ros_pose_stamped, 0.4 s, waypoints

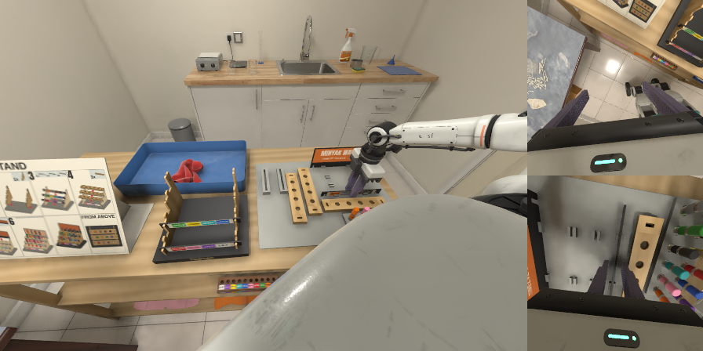R 283 -594 28, 0 0 -100, -83 55 0, 30. L 380 330 324, 0 0 -100, 0 -100 0, 128. Base. Head -37 45. Camera 135 -49 562, 56 -43 -71, -60 -80 0
right_pose: {position: {x: 0.2829, y: -0.5941, z: 0.0275}, orientation: {x: 0.474, y: -0.880, z: -0.001, w: 0.001}}
right_gripper: {position: 0.0301}
left_pose: {position: {x: 0.3800, y: 0.3296, z: 0.3239}, orientation: {x: 1.000, y: 0.001, z: 0.000, w: 0.000}}
left_gripper: {position: 0.1280}
base: {forward: 0.0000, left: 0.0000, turn_left: 0.000}
head: {pan: -0.647, tilt: 0.786}

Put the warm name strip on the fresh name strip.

right_pose: {position: {x: 0.2831, y: -0.5934, z: 0.0257}, orientation: {x: 0.478, y: -0.878, z: 0.004, w: -0.001}}
right_gripper: {position: 0.0001}
left_pose: {position: {x: 0.3800, y: 0.3297, z: 0.3239}, orientation: {x: 1.000, y: 0.001, z: 0.000, w: 0.000}}
base: {forward: -0.0002, left: 0.0000, turn_left: 0.000}
